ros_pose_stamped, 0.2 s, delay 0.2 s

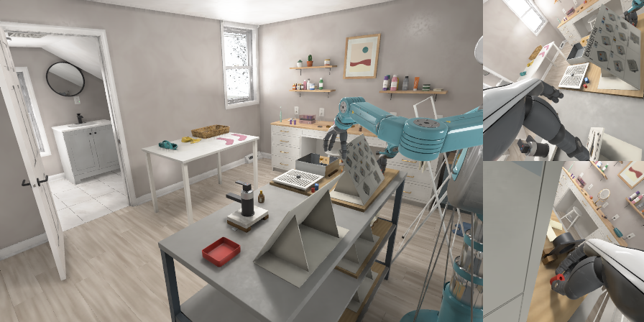R 515 -441 44, 0 0 -100, 51 -86 0, 10, tips 16 33 124, 21 59 125, 4 58 125. L 507 289 342, 0 0 -100, -82 57 0, 96, tips 15 12 123, 21 -106 124, 4 -106 125. Base. Camera 66 1301 665, 66 -68 -32, -73 -68 -4
right_pose: {position: {x: 0.5151, y: -0.4406, z: 0.0437}, orientation: {x: 0.964, y: 0.266, z: -0.001, w: 0.000}}
right_gripper: {position: 0.0100}
right_thumb: {thumb_x: 0.0156, thumb_y: 0.0332, thumb_z: 0.1240}
right_index: {index_x: 0.0214, index_y: 0.0587, index_z: 0.1254}
right_middle: {middle_x: 0.0040, middle_y: 0.0578, middle_z: 0.1253}
left_pose: {position: {x: 0.5069, y: 0.2889, z: 0.3417}, orientation: {x: 0.464, y: -0.886, z: 0.002, w: 0.000}}
left_gripper: {position: 0.0960}
left_thumb: {thumb_x: 0.0152, thumb_y: 0.0120, thumb_z: 0.1231}
left_index: {index_x: 0.0212, index_y: -0.1057, index_z: 0.1242}
left_middle: {middle_x: 0.0041, middle_y: -0.1062, middle_z: 0.1253}
base: {forward: 0.0000, left: 0.0000, turn_left: 0.000}

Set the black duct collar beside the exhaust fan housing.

right_pose: {position: {x: 0.5152, y: -0.4403, z: 0.0685}, orientation: {x: 0.964, y: 0.266, z: -0.001, w: 0.000}}
right_gripper: {position: 0.0000}
right_thumb: {thumb_x: 0.0164, thumb_y: 0.0394, thumb_z: 0.1220}
right_index: {index_x: 0.0212, index_y: 0.0542, index_z: 0.1237}
right_middle: {middle_x: 0.0040, middle_y: 0.0538, middle_z: 0.1243}
